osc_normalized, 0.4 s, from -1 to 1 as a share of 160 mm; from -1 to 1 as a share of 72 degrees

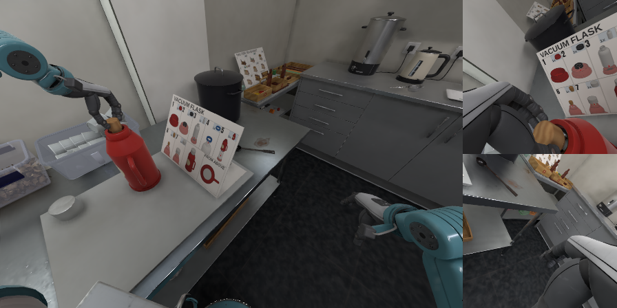R 428 -266 123, 0 0 -100, 100 0 0, 96, tips 15 -12 123, 21 106 124, 4 106 125. L 474 492 313, -1 -2 -100, -98 -17 1, 35, tips 16 -20 124, 22 -69 125, 4 -70 126. Base. Head 14 43. Camera 146 21 574, 71 18 -68, 25 -97 0

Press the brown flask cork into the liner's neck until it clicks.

[0.000, 0.000, 0.000, 0.000, 0.000, 0.000, -1.00, 0.000, 0.000, 0.000, 0.000, 0.000, 0.000, 0.000, 0.000, 0.000, 0.164, 0.048, 0.014, 0.010, -0.006, 0.000, 0.04, 0.000, 0.014, 0.000, 0.000, -0.041, 0.000, 0.000, -0.041, 0.000, 0.000, 0.000, 0.000, 0.000, 0.000]
